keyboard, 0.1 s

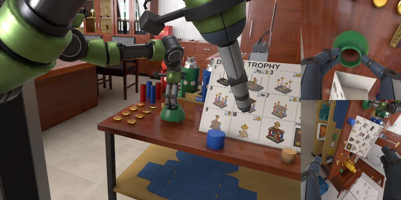R 113 48 348, 41 60 69, -14 -70 70, 126, tips 0 -75 146, 12 74 147, -12 74 147. L 97 319 925, 0 100 0, 30 0 95, 42, tips 0 29 144, 12 -30 146, -12 -30 147. Base. Camera 405, 0 32 95, 100 -1 0

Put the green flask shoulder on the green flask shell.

L> d5 r16 w15 q4 x15
